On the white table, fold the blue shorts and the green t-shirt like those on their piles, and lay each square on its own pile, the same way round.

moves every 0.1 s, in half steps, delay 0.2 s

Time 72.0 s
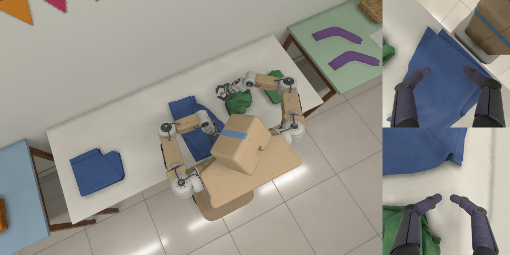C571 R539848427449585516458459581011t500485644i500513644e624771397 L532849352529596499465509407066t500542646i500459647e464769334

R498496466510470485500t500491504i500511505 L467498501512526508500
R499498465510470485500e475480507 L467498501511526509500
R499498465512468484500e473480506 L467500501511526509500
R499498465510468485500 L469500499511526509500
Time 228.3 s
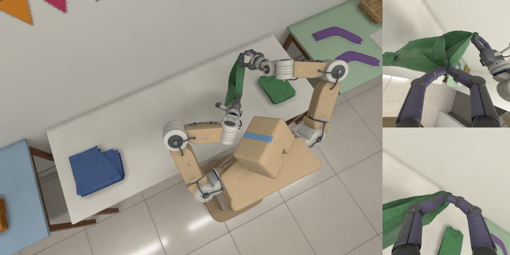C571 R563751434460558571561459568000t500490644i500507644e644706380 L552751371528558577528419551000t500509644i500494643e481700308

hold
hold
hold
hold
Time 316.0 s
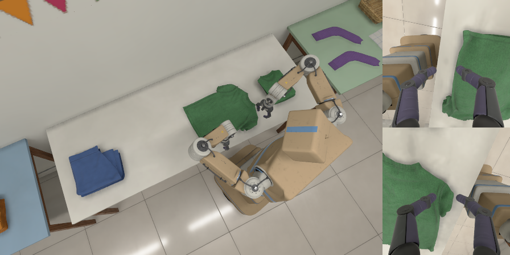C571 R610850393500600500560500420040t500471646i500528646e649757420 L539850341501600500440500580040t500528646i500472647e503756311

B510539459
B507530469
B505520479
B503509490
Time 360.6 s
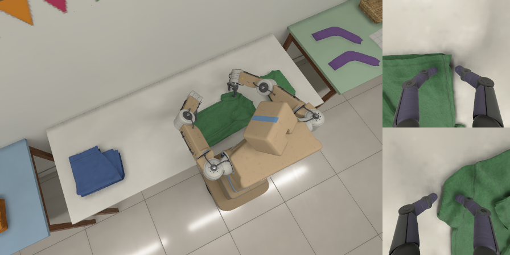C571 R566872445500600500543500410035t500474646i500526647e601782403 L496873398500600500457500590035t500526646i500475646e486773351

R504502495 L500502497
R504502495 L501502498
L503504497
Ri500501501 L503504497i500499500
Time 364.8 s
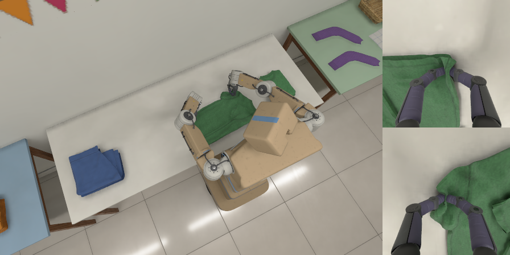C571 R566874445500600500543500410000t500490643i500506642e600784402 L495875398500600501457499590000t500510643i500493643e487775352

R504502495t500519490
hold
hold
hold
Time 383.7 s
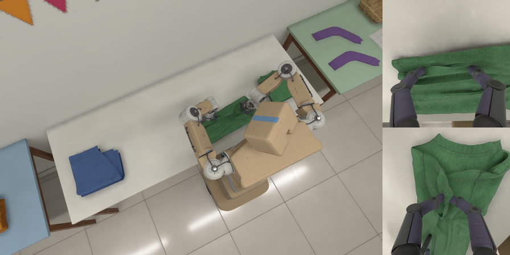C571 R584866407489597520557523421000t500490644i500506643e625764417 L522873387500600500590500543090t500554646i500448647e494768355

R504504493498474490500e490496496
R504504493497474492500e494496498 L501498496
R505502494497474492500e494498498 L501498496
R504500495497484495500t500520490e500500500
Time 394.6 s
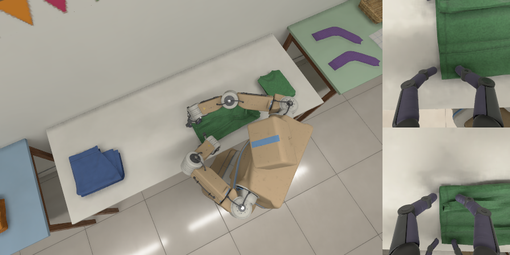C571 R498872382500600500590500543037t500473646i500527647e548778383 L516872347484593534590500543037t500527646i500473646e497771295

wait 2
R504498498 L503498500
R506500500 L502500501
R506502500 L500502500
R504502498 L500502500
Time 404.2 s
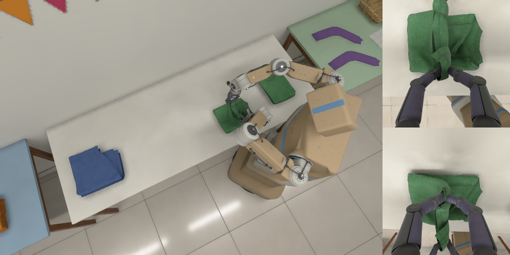C571 R562850416500600500590500544001t500489644i500507643e614761423 L579850382483593533590500544000t500509643i500493644e561754326

hold
hold
hold
hold
hold
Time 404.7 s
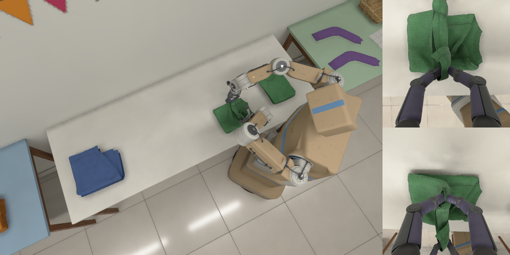C571 R562850416500600500590500544001t500489644i500507643e614761424 L580849382483593533590500544000t500509643i500493644e562754327

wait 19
R512504505499500504500 L509502502503500503500
R519508509495500509500 L516508506506500502500
R522510511494500510500 L519512509506502502500
R522510511495502512500 L519510509506502502500
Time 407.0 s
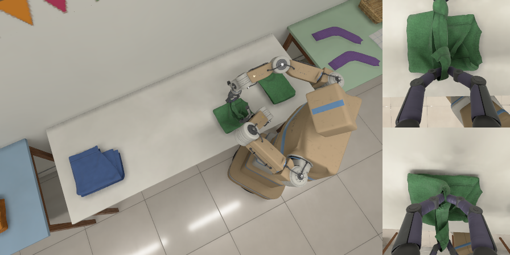C571 R563851417498600499590502544001t500489644i500507643e615761426 L581850383482592535590500544000t500509643i500493644e562755327

R520510510496502510500 L519510509507500504500
R519510509495500509500 L519512509507500504500
R520510510494500510500 L517512507507500504500
R520510510495500512500 L516510506506502502500
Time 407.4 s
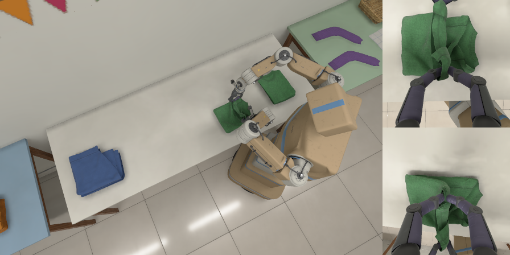C571 R567853419490599495589511543001t500489644i500507643e620761439 L584853385481590539590500544000t500509643i500493644e564758330

R516510509496500510500 L516512506506500502500
R515510508495500509500 L513512506506500502500
R513512506495500509500 L512512505506500502500
R514512505496500507500 L513512503504500501500e500526506
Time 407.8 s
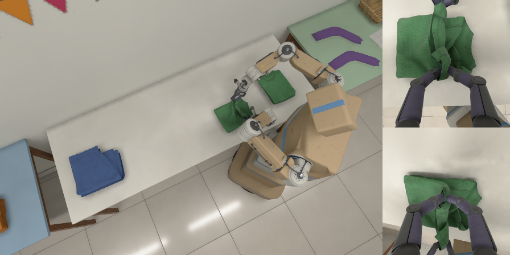C571 R570856422483598492588519543001t500489644i500507643e626763448 L588856387479588543590500543000t500509643i500493644e566761333

R514512505496500507500 L513512503504500501500e497534500
R513512506495500509500 L513512503504500501500e497530503
R513512506495500509500 L513512503506500502500e500530503
R515512508498500509500 L512512505e504530501
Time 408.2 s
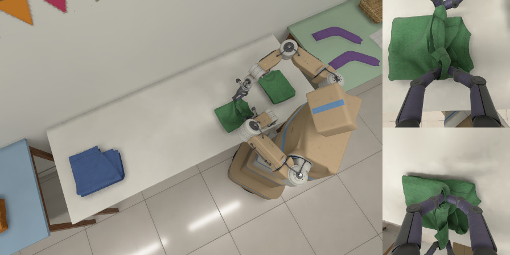C571 R573859423477597488587526542001t500489644i500507643e631766454 L590859389478586546590500543000t500509643i500493644e567766335

R514512505498500509500 L510512504503500503500e502530501
R511512502495500509500t500521489 L511512502e500530500
R510512504495500509500 L511512502502500501500e500528500
R510512506498500509500 L509512502e500530497
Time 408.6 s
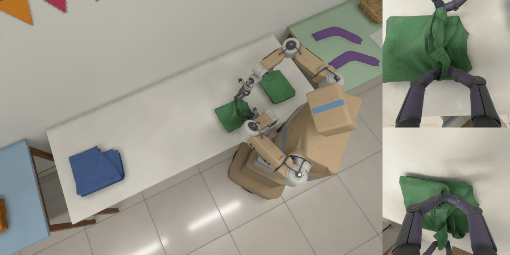C571 R575862425471594486585533541001t500489644i500507643e637769459 L592863390477585548590500543000t500509643i500493644e568772336

R512514505498500509500 L509514502503500500500e501528496
R510512504496500507500 L509514502e501526496
R507506501498500506500 L507508498502500501500
L503500497
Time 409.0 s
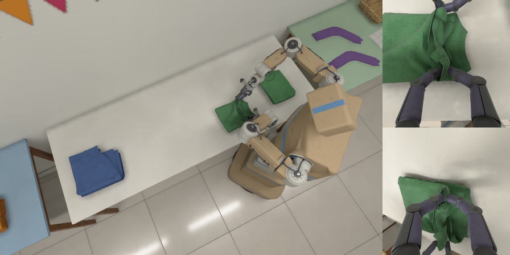C571 R577866427465592483583539540001t500489645i500507643e642773463 L594866392477584549590500543000t500509643i500493644e569778336

hold
hold
R501498498
hold
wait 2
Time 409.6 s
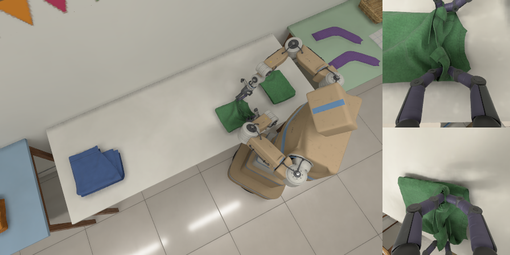C571 R578867427463591483582541540001t500489645i500507643e644774464 L594867392476584549590500543000t500509643i500493644e569780336

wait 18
R503496497500500497500t500518490i500477487 L501496498501500498500t500485492i500524486e494510492
R503496497502500494500t500503497i500495497 L504496498t500499499i500506496e489512491
R501496498504500493500t500486501i500516503 L504496498501500498500t500516502i500485502e492514491
R501496498502500494500t500480501i500524503 L501496498501500498500t500522503i500477503e491514489
R501496498502500494500t500478502i500527503 Lt500522502i500474503
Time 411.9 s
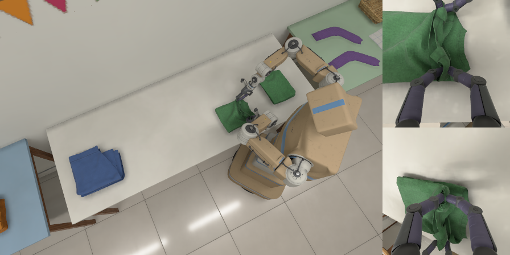C571 R578867427465592483583539540002t500489645i500507643e643774463 L595867392477584549590499543001t500510643i500492644e569782335

R503494500502500494500t500488501i500516502 L504496498501500498500t500511501i500484502
R504494498504500495500t500497500i500506500 L504496498503500497500t500503500i500494500
R503496497505500494500t500501500 L504496498
R503496497504500493500i500499500 L503496497500500497500
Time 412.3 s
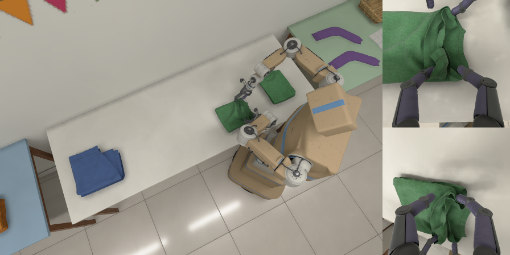C571 R578866427469594485585534541047t500467646i500531646e641772462 L595866392478584550590498543046t500532646i500470647e568784334

R503496500502500494500 L504496498
R503496500502500494500 L504496498501500498500
R503496497502500494500
R503496497502500494500 L503496497501500498500
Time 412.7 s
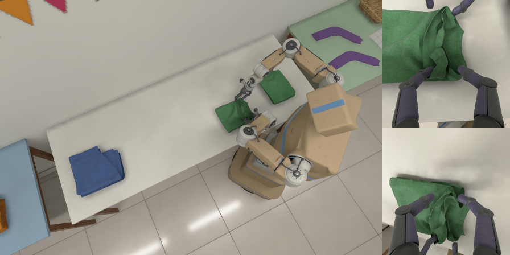C571 R579866428474596487586530542046t500468646i500531647e638771460 L596866392479584550590496543046t500532646i500469646e567784333

R503496497502500494500 L504496498
R501496498 L503496500501500498500
R501496498501500498500 L501498498
hold
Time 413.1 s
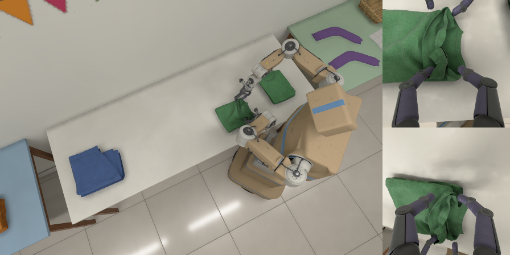C571 R579866428478597489587525542046t500468646i500531647e636770458 L596866393480584551590495543046t500532646i500469646e567784333

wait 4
R501498496
hold
hold
hold
R499498492502500494500 L503496500501500498500
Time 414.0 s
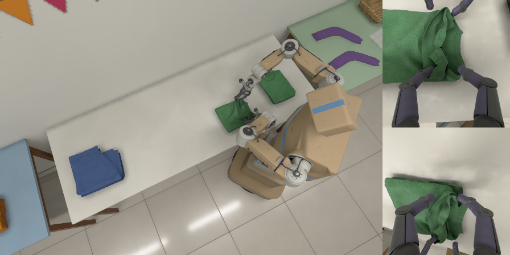C571 R579866428478597489587524542046t500468646i500531647e636770458 L596866393481584551590494543046t500532646i500469646e567784333

R499498483508500488500 L505498504
R497498479509500487500 L503498505500500497500
R497500479508502485500 L506498505501500496500
R499500480508502485500 L505498507
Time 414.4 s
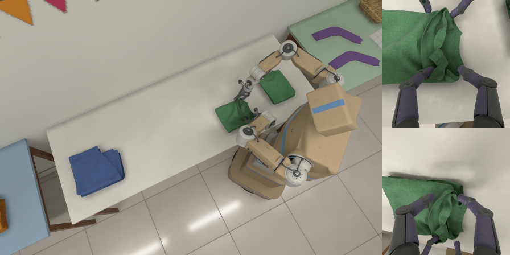C571 R579866426484598492589518543046t500468646i500531647e633770455 L597866394481584551590494543046t500532646i500469646e567784333

R502500483506500487500 L505498507501500498500
R509498492505500491500 L510496506503500497500
R518498500504500495500 L513496506502500494500
R523498504503500497500 L513496506504500493500
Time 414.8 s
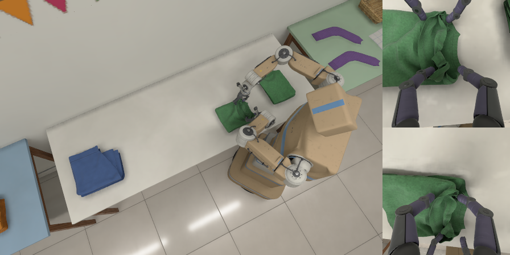C571 R579867422494600497590507543046t500468646i500531647e625770447 L597866395483584552590491543046t500532646i500469646e567784333

R524498506501500496500 L512496508504500493500
R524498506502500494500 L513496509502500494500
R526498504 L515498508502500494500
R524498506503500497500 L513498506505500494500
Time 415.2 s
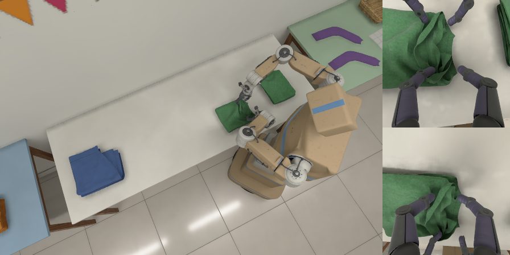C571 R584867424497600498590504543046t500468646i500531647e626769448 L600866398487583554589486543046t500532646i500469646e567785332

R524500506502500494500 L513496506505500494500
R522500506 L513496506504502493500
R522498506 L514498505504502493500
R522498506 L514498505504500493500
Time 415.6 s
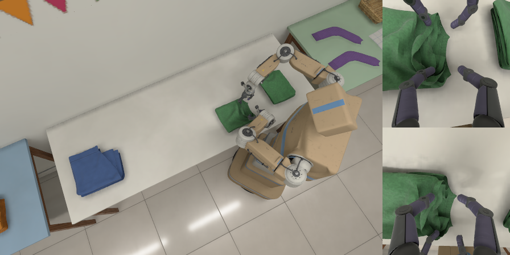C571 R589868426500600500590500543046t500468646i500531647e627769450 L603866400491582556588481543046t500532646i500469646e567786332

R522500506 L514498505504500493500
R520500507 L514498505504500493500
R520498507 L514498505504500493500
R520498507 L514498505504500493500
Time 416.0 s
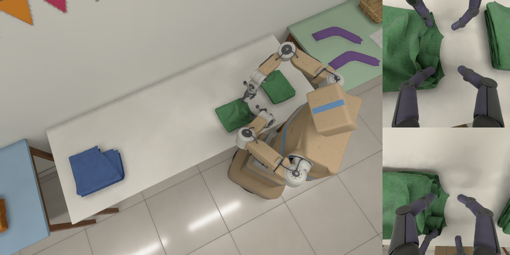C571 R593868427500600500590500543046t500468646i500531647e630769452 L606866401496581558587475542046t500532646i500469646e567788331

R520498507 L513498503504500493500
L509498502
R504498498 L503496500
hold
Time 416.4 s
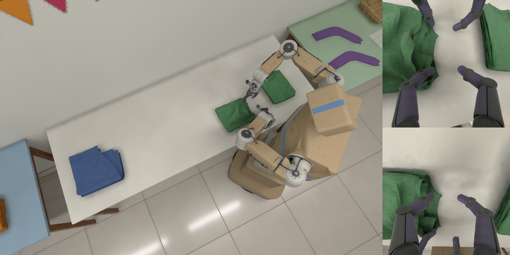C571 R597868429500600500590500543046t500468646i500531647e633769456 L609866403500580560586469541046t500532646i500469646e566789331

hold
hold
hold
R497478497t500502500i500498500 L494482492495494496500t500498500i500502500
R494460498t500504500i500493499 L486464485491486489500t500495499i500507499
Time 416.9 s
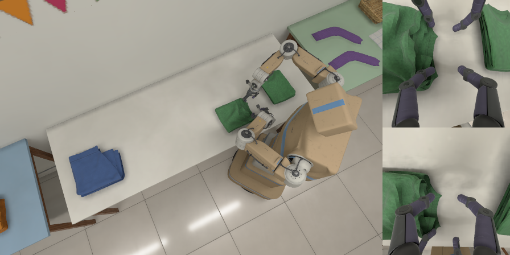C571 R597868429500600500590500543046t500468646i500531647e633769456 L609866403500580560586469541046t500532646i500469646e566789331

R493452496502498501500t500501500i500499500 L482458484488484489500t500499500i500501500
R491454495t500506499i500490498 L483458485486482488500t500493499i500510498
R490468494500500500500t500499500i500502500 L485472487491476486500t500501501i500498501
R484484491t500499500 L485484487495468488500
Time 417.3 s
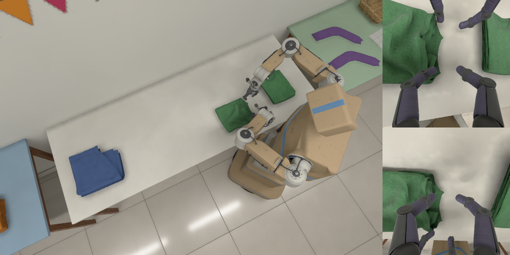C571 R596861429500600501590500544040t500471646i500527646e634765456 L606860401500584555579467551040t500529646i500473646e565786330

R481490491 L486492485498464487500i500495501
R480490493 L486492485498464487500
R481490491 L485490487498464487500
R481490491 L486490488498464487500
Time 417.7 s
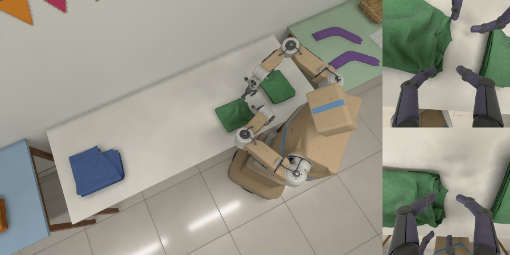C571 R592858428500600500590500543041t500471646i500528646e632762454 L603857398497586551561461569041t500529646i500471647e564784330

R483492493 L486492488499464489500
R483492493 L486492488498464487500e502488504
R481490491 L486490488498464487500e501468508
R481490491 L485490487496464489500e502462510
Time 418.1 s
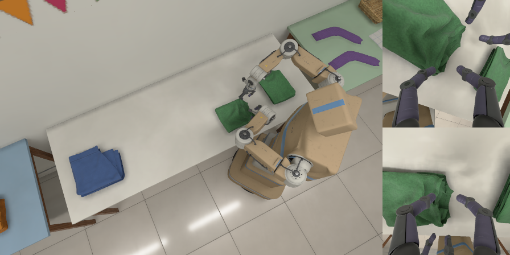C571 R588856427500600500590500543042t500470646i500529646e629762451 L599855396491587548536457583042t500529646i500471647e564784330

R484490491 L485490487496464489500e503468508
R482490490 L486490488498464487500e499468504
R481490491 L486492485498464487500e502468504
R481490491 L485490487498464487500e500466503
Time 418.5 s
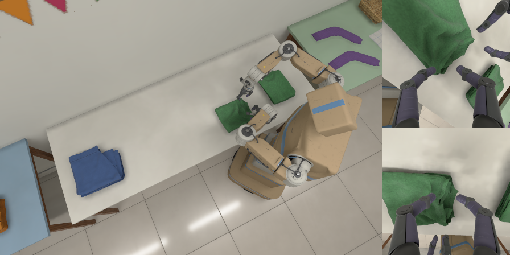C571 R584855425500600500590500543042t500470646i500529646e627761448 L596854394487589543508457590042t500529646i500471647e565777332

R483492493 L485490487498464487500e500480500
R481492491 L486490488498464487500e496482499
R481490491 L486490488499462486500e497478497
R484490491 L486492488499464486500e494484495
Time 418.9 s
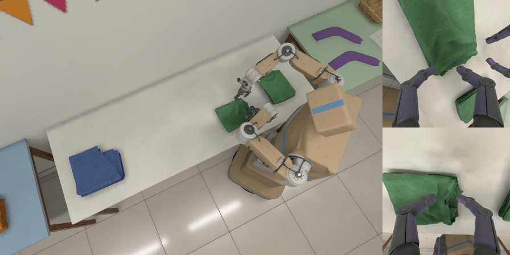C571 R579854424500600500590500543042t500470646i500529646e624761444 L592853391485591538480459589042t500529646i500471647e565771333

R487494494 L489496491501466487500e495490496
R491498495 L494500492502464489500e499490502
R493498496 L495498493503464487500e497494497
R495500496 L497500495505466488500e493504496
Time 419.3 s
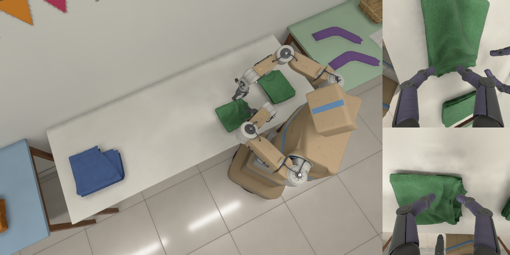C571 R575853423500600500590500543042t500470646i500529646e622761441 L589852389484593534453462580042t500530646i500471647e565768332

R495502496 L495500496506464487500
R493500496 L495500496506464487500
R493500496 L497502495505466488500e493504496
R494498495 L497502495505466488500e498492499
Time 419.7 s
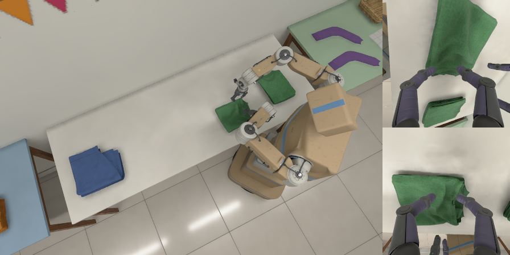C571 R574853423500600500590500543042t500470646i500529646e621761439 L588852389484593534430465562042t500530646i500471647e564768332

R495498496 L497500495505466488500
R495498496 L497500495506464487500
R494500495 L497500495506464487500
R493500496 L495500493503466487500
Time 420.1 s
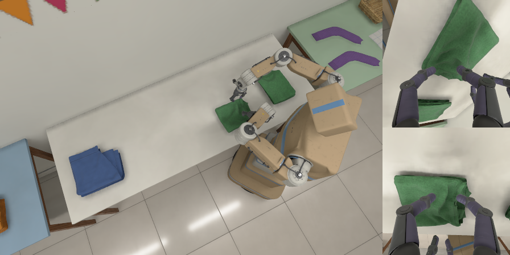C571 R572854422500600500590500543042t500470646i500529646e620762437 L587853388484593533413471540042t500530646i500471647e564768331

R493498496 L495500493503466487500
R493498496 L497500495505464488500e495502496
R495498496 L497500495505464488500e498488499
R495500496 L497500495506466487500
